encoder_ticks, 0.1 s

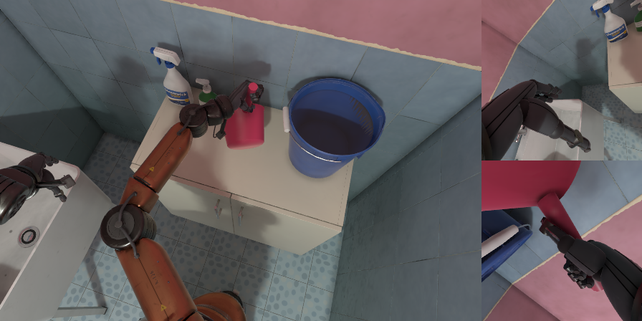R joints -14 96 -113 74 8 28 -2, 534 -573 344, -56 -83 -5, 83 -56 5, 0, tips 82 49 60, 16 32 55, 6 30 54, -7 28 51. L joints -40 28 -10 94 -46 42 56, 539 -19 379, 0 0 -100, -100 0 0, 81, tips 13 10 103, 18 -89 104, 3 -89 105, -11 -90 102. Torso joints 170. Camera 143 -282 986, 37 -19 -91, -46 -89 0
1887,3145,766,2895,2139,2370,2028,0,82,49,60,16,32,55,6,30,54,-7,28,51,1597,2372,1932,3116,1526,2523,2681,81,13,10,103,18,-89,104,3,-89,105,-11,-90,102,170

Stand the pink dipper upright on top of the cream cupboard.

1814,3227,747,3032,2178,2318,2130,0,81,56,54,16,34,52,7,34,51,-7,32,48,1597,2372,1932,3116,1526,2523,2681,81,13,10,103,18,-89,104,3,-89,105,-11,-90,102,170
